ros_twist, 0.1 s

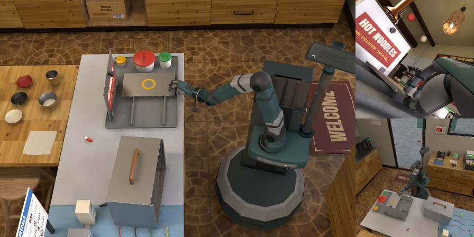R -56 -583 36, -15 -81 -57, -17 -55 82, 5, tips 16 33 123, 27 50 124, 3 55 126. Base. Camera 1365 -88 1775, -57 -19 -80, -27 96 -3

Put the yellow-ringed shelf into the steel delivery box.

twist: {linear: {x: 0.001, y: 0.001, z: 0.005}, angular: {x: -0.03, y: 0.01, z: 0.00}}
gripper: {position: 0.000}
thumb: {thumb_x: 0.000, thumb_y: 0.000, thumb_z: 0.000}
index: {index_x: 0.000, index_y: 0.000, index_z: 0.000}
middle: {middle_x: 0.000, middle_y: 0.000, middle_z: 0.000}
cmd_vel: {linear: {x: 0.000, y: 0.000}, angular: {z: 0.00}}
